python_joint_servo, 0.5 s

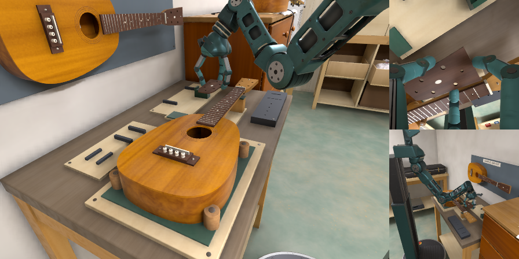R joints 19 30 100 38 -107 132, 529 -84 104, 0 0 -100, -66 -75 0, 68, tips 0 -42 152, 36 21 152, -38 22 152. Torso joints 707. Base. Camera 37 494 343, 63 -60 -50, -70 -71 -2
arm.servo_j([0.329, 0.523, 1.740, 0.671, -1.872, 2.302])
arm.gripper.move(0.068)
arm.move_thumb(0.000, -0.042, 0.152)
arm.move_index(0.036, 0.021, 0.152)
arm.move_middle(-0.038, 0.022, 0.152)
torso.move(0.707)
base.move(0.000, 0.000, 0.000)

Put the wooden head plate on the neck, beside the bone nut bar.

arm.servo_j([0.566, 0.582, 1.623, 0.753, -1.952, 2.112])
arm.gripper.move(0.053)
arm.move_thumb(0.000, -0.039, 0.152)
arm.move_index(0.034, 0.021, 0.152)
arm.move_middle(-0.033, 0.018, 0.152)
